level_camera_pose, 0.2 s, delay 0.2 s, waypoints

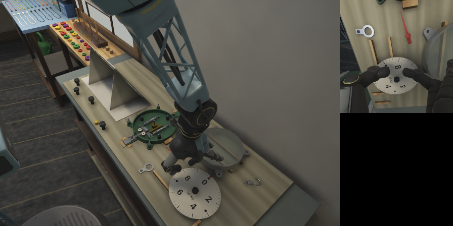R 59 641 410, -4 100 1, 89 3 46, 29, tips 0 -27 158, 30 125 157, 0 25 160, -30 125 157. Camera 722, 1 69 72, 100 -1 0
R515660352496600501589503546029t500500500i500500500m500500500r500500500

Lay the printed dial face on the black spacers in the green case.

R523665338497600502600502502029
